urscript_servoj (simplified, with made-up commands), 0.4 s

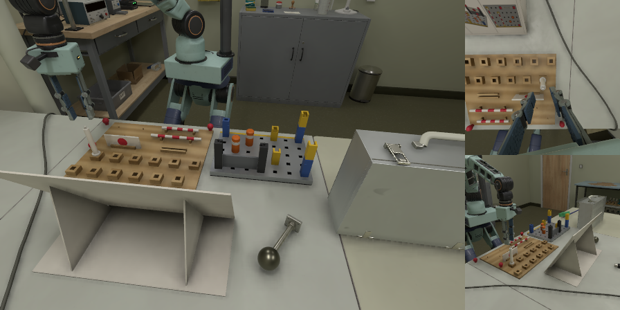R joints 32 44 35 77 -25 68 -18, 604 -107 181, 0 0 -100, 40 -92 0, 38. Torso joints 279. Base. Camera 1093 473 533, -76 -18 -63, -26 97 3
servoj([0.5546, 0.7600, 0.6115, 1.3377, -0.4407, 1.1786, -0.3150])
rq_move(184)
set_torso([0.279])
set_base([0.000, 0.000, 0.0000])

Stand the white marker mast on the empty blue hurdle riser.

servoj([0.5457, 0.7704, 0.5975, 1.3506, -0.4523, 1.1510, -0.3007])
set_base([0.000, 0.000, 0.0001])
